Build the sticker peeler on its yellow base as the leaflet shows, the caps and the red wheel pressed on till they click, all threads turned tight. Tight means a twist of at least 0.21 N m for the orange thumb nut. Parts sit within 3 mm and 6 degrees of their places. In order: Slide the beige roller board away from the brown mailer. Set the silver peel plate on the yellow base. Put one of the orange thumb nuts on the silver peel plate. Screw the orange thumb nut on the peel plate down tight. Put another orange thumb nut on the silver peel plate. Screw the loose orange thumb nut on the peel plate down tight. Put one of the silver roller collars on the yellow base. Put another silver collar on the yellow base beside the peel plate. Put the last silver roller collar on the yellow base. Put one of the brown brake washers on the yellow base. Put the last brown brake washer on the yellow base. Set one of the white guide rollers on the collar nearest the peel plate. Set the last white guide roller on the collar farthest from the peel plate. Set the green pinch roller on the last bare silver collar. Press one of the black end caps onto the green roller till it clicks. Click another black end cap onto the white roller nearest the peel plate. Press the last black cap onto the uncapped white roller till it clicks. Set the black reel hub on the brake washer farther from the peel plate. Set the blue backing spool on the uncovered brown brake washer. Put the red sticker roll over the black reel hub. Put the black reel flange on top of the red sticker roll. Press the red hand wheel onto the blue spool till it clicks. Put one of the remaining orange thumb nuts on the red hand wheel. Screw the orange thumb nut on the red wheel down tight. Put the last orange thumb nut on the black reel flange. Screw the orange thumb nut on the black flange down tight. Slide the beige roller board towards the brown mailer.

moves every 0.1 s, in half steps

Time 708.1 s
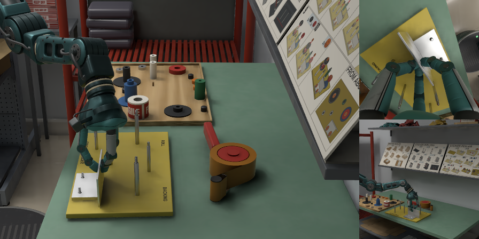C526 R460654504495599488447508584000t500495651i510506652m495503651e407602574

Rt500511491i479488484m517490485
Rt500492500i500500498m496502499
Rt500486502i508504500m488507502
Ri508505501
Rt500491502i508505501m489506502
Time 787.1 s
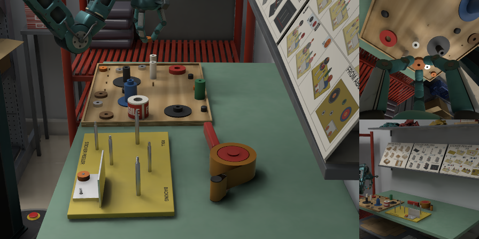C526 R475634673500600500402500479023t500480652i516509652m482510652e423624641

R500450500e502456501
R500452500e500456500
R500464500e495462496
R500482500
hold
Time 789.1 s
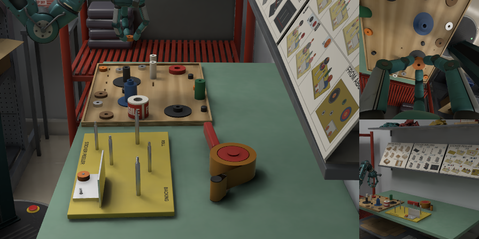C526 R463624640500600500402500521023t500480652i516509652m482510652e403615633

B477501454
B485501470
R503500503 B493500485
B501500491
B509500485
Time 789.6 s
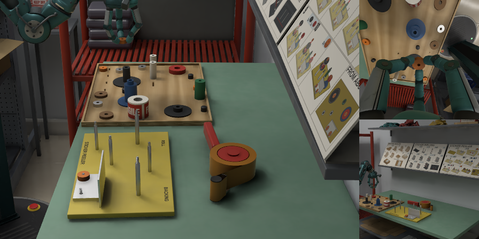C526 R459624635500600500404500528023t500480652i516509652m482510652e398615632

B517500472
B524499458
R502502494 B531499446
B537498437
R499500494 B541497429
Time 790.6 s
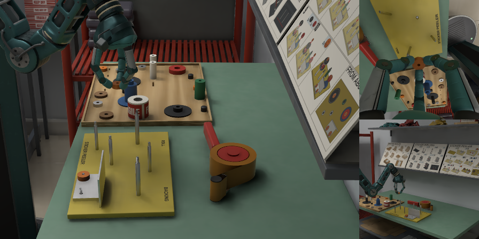C526 R463624546500600500426500568023t500480652i516509652m482510653e407615575

Ri492494496m508494496 B547496423
R499498502498500499500i492494496m508494496 B543497428
Ri492494496m508494496 B539497437
Ri492494496m508494496 B533498446
Ri492494496m507494496 B527498457
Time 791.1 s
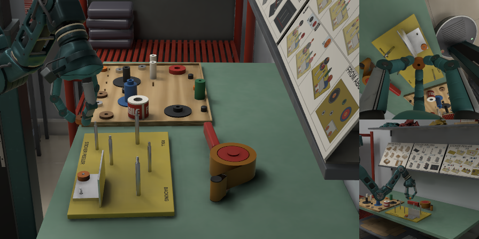C526 R450624505500600500443500582023t500480652i516509652m482510653e401615543

Ri492494496m507494496 B519499469
R501500506i492494496m507494496 B512499481
Ri492494496m507494496
R502498507i492494495m507494496
Ri492494496m507494497
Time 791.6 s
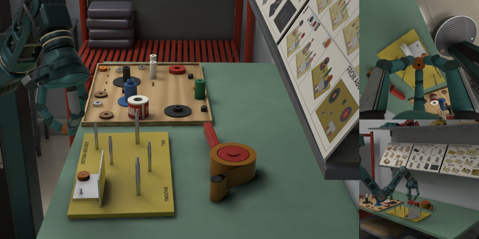C526 R445624495500600500448500585023t500480652i516509652m482510652e398615535

Ri493494496m507494496
Ri493494496m507494496
Ri493494496m508494496
Ri493494496m507494496
Rt500507497i493494496m507494496
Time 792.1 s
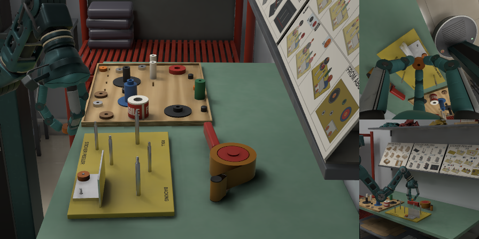C526 R445624495500600500448500586023t500480652i516509652m482510652e398615535

Ri493494496m507494496
Ri493494496m507494497
Ri493494496m507494497 B500500500
R502516501i493494496m507494497
R506538505500498500500i493494496m507493496
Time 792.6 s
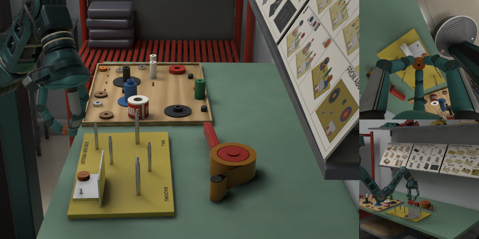C526 R446626495500600500448500586023t500480652i516509652m482510652e398615535

R509568508500496500500i493494496m507493496
R511588509500494500500i493494496m507493496
R508600506i493494496m507493496
R505602504i493494496m507493496
R502592501i493494496m507493496
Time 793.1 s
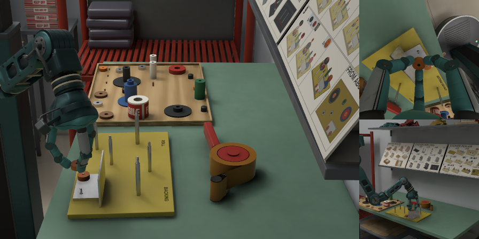C526 R448647497499600500446500584023t500480652i516509652m482510652e389621542

R499572502i493494496m507494496
R499542502i493494496m507494496
R500518500i493494497m507494497
Ri493494496m507494497
Ri493494496m507493497
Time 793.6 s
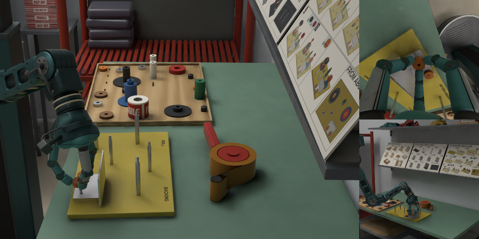C526 R448657497500600500446500584023t500480652i516509652m482510652e385623544

R500498500i493494496m507493496
Ri493494496m507493496
R500502500i493494496m507493496
R500510500i493494496m507493496
R502518501i493494496m507493496
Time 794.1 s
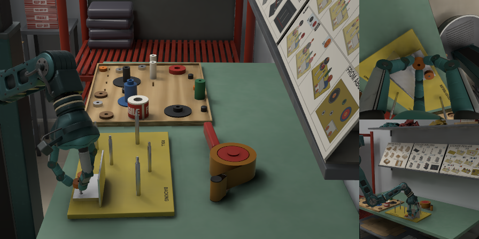C526 R448658497500600500446500584023t500480652i516509652m482510652e385623544

R500522500i493494496m507493496
R500522500i493494497m507493497
Ri493494497m507493497
R500506500i493494496m507493496
Ri493494496m507493496
Ri493494496m507493496
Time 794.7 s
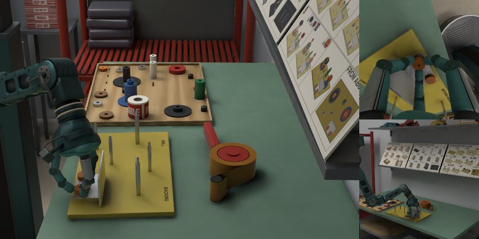C526 R448662497500600500446500584023t500480652i516509652m482510652e384623545

Rt500505498i495496498m505495498
Rt500501499i499499499m502499499
Rt500499500i501500500m499500500
Rt500499500i501501500m499501500
Rt500498500i502501500m498501500
Rt500498500i502501500m498501500
Rt500497500i503502500m497501500
hold
Rt500498500i502501500m499500500
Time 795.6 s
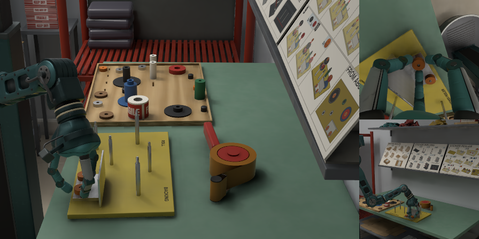C526 R448662497500600500446500584033t500476652i520512652m478513653e384623545

Ri502501500
R500500500501500498500
R497502500502500491500
R497504503501500483500
R497506516501500480500
R495504522501500480500
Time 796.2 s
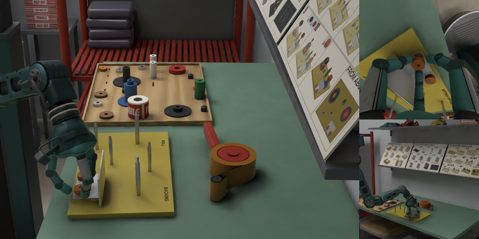C526 R448663498509600500446505584034t500475652i522513652m478513653e380625547

R487502510
R475502495501500496500
R467502499t500505499
R463502511t500506498
R466502526t500507498
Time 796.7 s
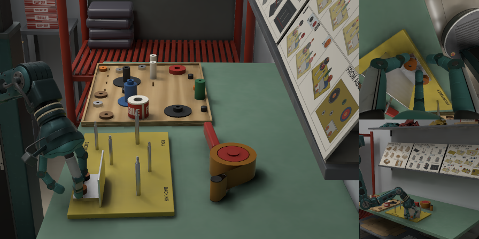C526 R443663499515599500446508584038t500469654i522513652m478513653e373627550

R476500524t500509497
R491500480t500510497
R503500436t500506498
R512502448t500499500
R516502490t500496501
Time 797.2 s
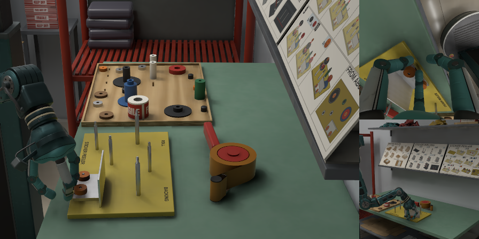C526 R440663493515599501446507584032t500479651i522513652m478513653e374626548

R523500516
R534496515t500498501
R543498501m496502501
R543498491m496502501
R524500512
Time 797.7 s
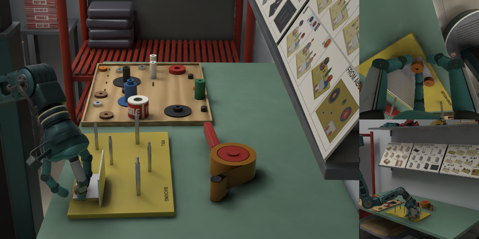C526 R447663495515599501446507584037t500475652i522513652m475514653e378625546

R502500535
R482498529m502499500
R471498505
R464500499
R464502509t500507498
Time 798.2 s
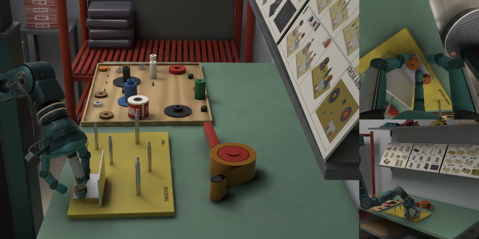C526 R444663498515599500446508584038t500469654i522513652m478513653e374627549

R469502526t500508498
R476502524t500509497
R489500478t500510497
R503500436t500507498
R512500448t500499500
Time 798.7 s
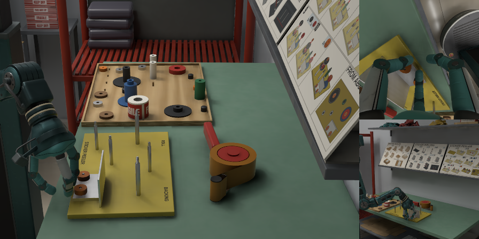C526 R440663496515599501446508584032t500479651i522513652m478513653e372627549

R518502491t500497501
R523500516t500496501
R533498514
R541498500
R543498491m496502501
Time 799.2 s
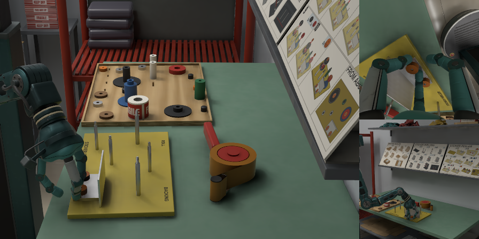C526 R443663496514599501446507584033t500475652i522513652m479512652e376626547

R528500513
R505500535
R483498527m502499499
R469498503
R464500499
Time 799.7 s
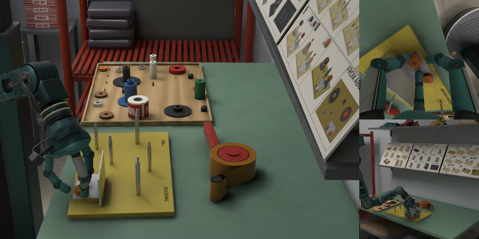C526 R446663499515599500446508584038t500470654i522513652m477513652e375626549

R464502509t500506498
R469502526t500507498
R476500524t500509498
R489500478t500510497
R503500436
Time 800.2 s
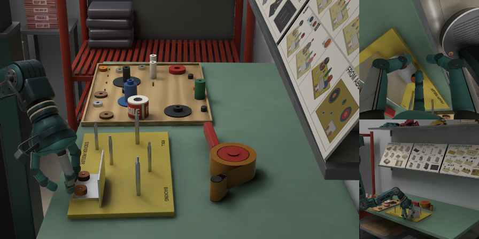C526 R439663500515599501446508584033t500477652i522513652m478513652e371627551

R510502449t500499500
R518502491t500497501
R523500516
R533496514t500498501m499501501
R541496500m496502502
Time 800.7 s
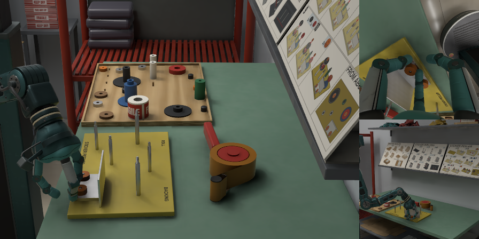C526 R443664496514599501446506584032t500475652i522513652m481511651e375626548

R543498491m496502502
R527500511
R505500535m503498500
R483498527m502499500
R471498505m501499500
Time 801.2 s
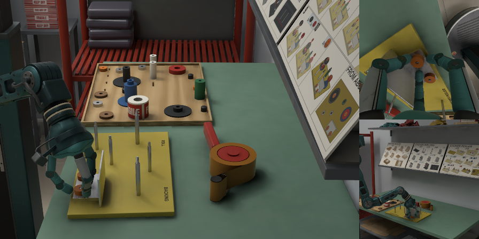C526 R448663499515599501446508584037t500472653i522513652m477513653e376626549

R464502499
R464502509t500506498
R467502525t500508497m500500499
R476500524t500509497
R489500478t500510497
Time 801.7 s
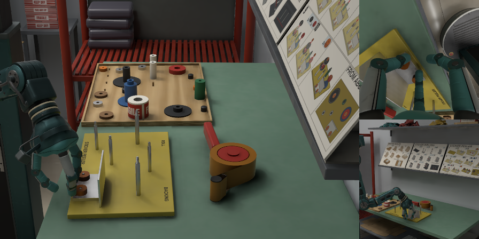C526 R440663501515599500447508584035t500473652i522513652m478513652e370628552

R503500436t500506498
R512502448t500499500
R518502491t500497501
R523500516
R533498514t500498501
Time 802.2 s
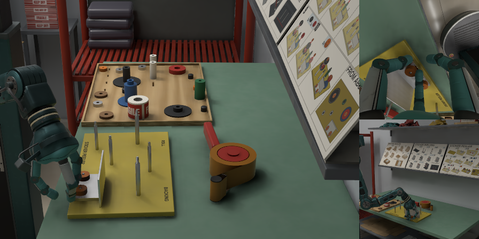C526 R441664494514599501446507584031t500476652i522513652m481511651e374626548

R543496501m497502502
R543496488m497502502
R525500497
R504502514
R493500518m503499499
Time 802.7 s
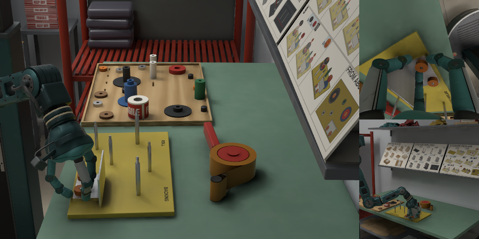C526 R448663496514599501446507584035t500475652i522513652m477513653e378625547

hold
hold
hold
hold
R500500503
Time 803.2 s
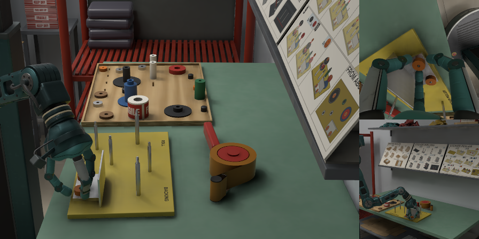C526 R448663497515599501446507584034t500475652i522513652m478513653e377626547

R499498514
R500498523
R491500511
R478502495
R466502498t500504499
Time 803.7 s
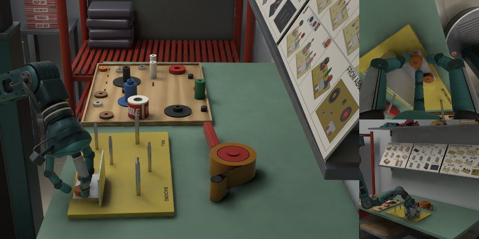C526 R447663499515599501446508584037t500471653i522513652m478513653e376626549

R461502510t500505499
R467500525t500507498
R474500525t500509497
R490502484t500511497
R502500437500498500500t500507498
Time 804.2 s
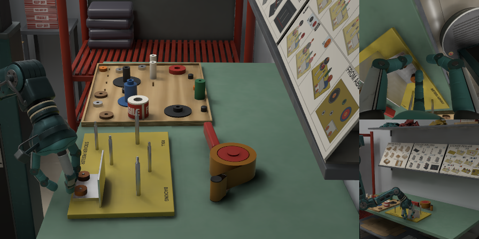C526 R439663500515599501446508584033t500477652i522513652m478513653e371627551

R511500445t500499500
R516500487t500496501
R521500515
R533498514
R543498501m497502501
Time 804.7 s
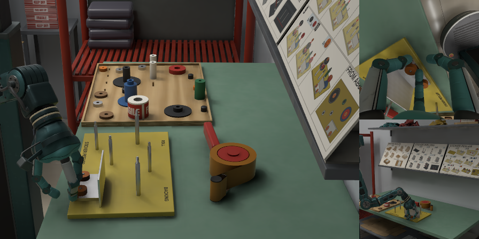C526 R442663496514599501445507583032t500475652i522513652m481511651e375626548

R546498491m496502501
R528500510
R505500535
R482500529m502499500
R471498505
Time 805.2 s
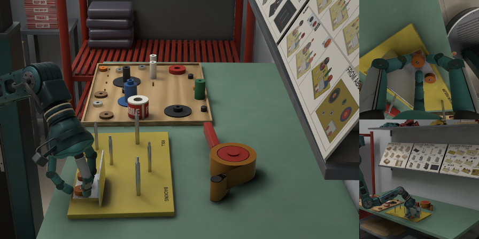C526 R448663499515599501446508584037t500472653i522513652m477513652e376626549

R466500498
R465502508t500506499
R467502525t500507498
R473502527t500509498
R489502486t500510497
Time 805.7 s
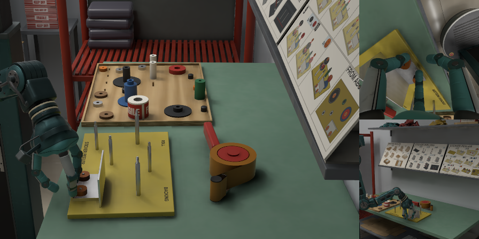C526 R440663501515599500446508584036t500473653i522513652m478513653e370628552

R502500437
R510500444t500499500
R516502487t500497501
R523500516
R534498515
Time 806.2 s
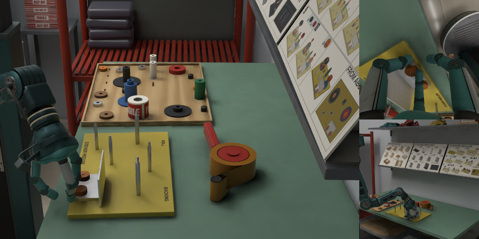C526 R441664494514599501446507584032t500476652i522513652m480512652e374626548

R543498501
R544498490m496502501
R527500509
R505500535m503498499
R483498530
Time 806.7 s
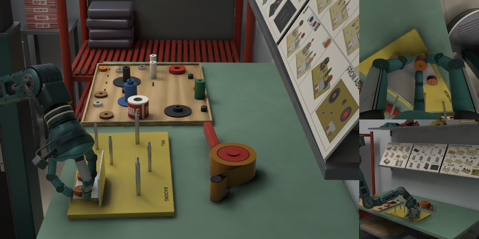C526 R449663496515599501446507584035t500475652i522513652m477514653e377626548

R472498506
R466500498
R464502509t500506498
R467502525t500507498
R474500525t500509497
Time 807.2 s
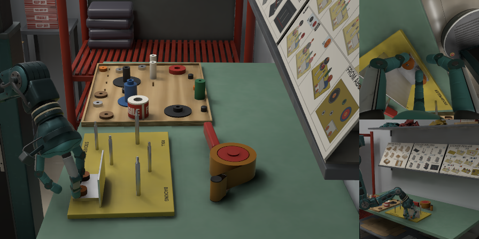C526 R442663499515599500446508584039t500468654i522513652m478513652e371627551

R489500486t500510497
R502500437
R511502445t500499500
R516502487t500497501
R523500516
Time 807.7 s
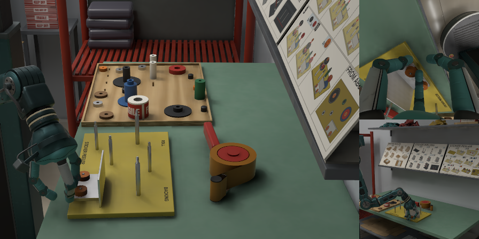C526 R441663493514599501446507584032t500476652i522513652m479512652e374626548

R534498515
R543498501
R544498490m497502501
R527500509
R504500537
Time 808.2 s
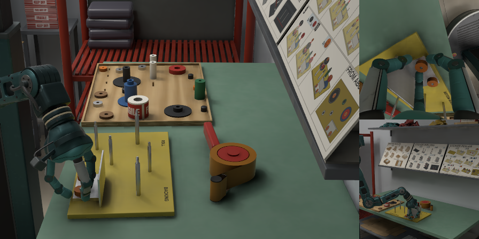C526 R449663495515599501446507584036t500475652i522513652m476514653e378625546

R478498531m502499500
R465498508
R456500510
R454502525t500507498
R468502505t500510497
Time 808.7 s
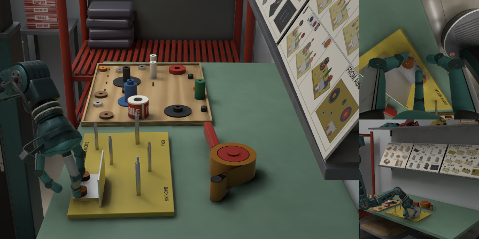C526 R441663500515599500446508584040t500466654i522513652m478513653e371627551

R490502474t500513497
R522498466t500506498
R545502482t500499500
R547502487t500497501
R537500486
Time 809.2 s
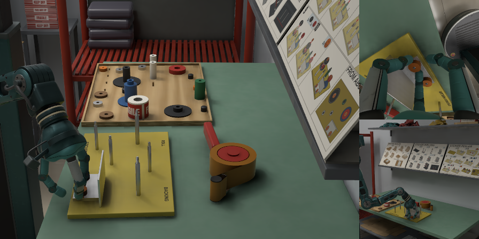C526 R446663496515599501446507584034t500476652i522513652m477513653e376626547

R518498497
R503500513
Rm503498498
Rm501499499
R499498502
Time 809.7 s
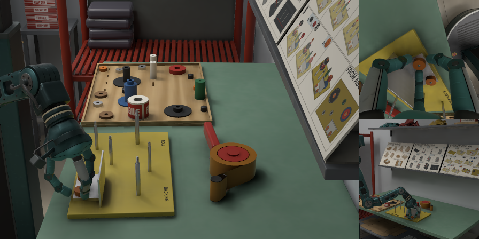C526 R448663496515599500446508584033t500475652i522513652m479512652e377626547

hold
R500500503
R501502514
R500500523
R484500513
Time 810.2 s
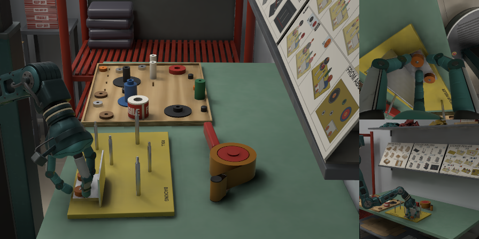C526 R448663499515599500446508584036t500472653i522513652m479512652e377626548

R470500499
R456502510
R451502525t500507498
R465502505t500510497
R490502474t500514496
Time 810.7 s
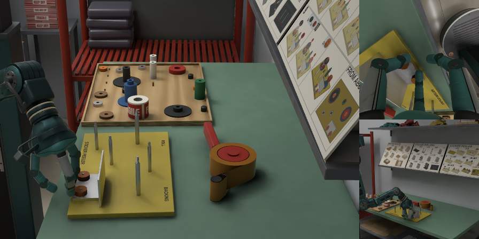C526 R439663499515599500446508584034t500475652i522513652m479512652e370628552

R522498466
R544500481t500499500
R547502487t500497501
R537500489
R521498509
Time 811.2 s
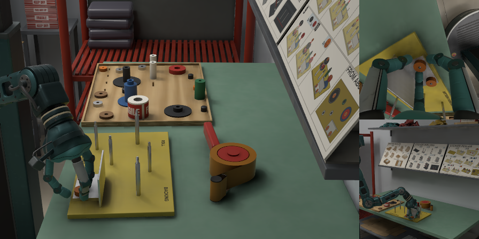C526 R448663495515599501446507584035t500475652i522513652m476514653e378625546

R502500535
R480500528
R466500504
R456502510
R451502525t500506498
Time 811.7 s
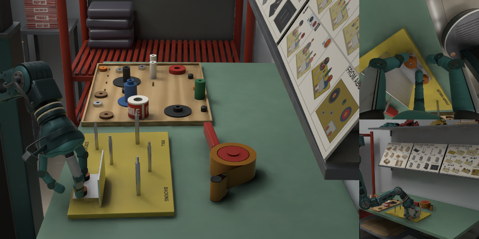C526 R444663499516599500446509584039t500467654i522513652m478513652e373627550

R465502505t500510498
R487504474t500514497
R521500468
R544500481t500499500
R547502487
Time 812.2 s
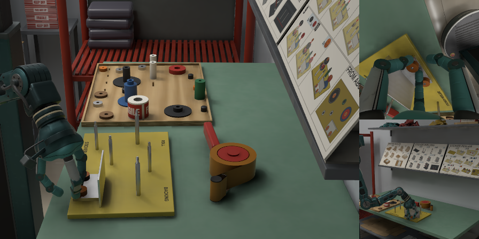C526 R445663496515599501446507584033t500477652i522513652m477513652e374626548

R538500487
R521498509
R502500535t500499500
R480500528
R466498504
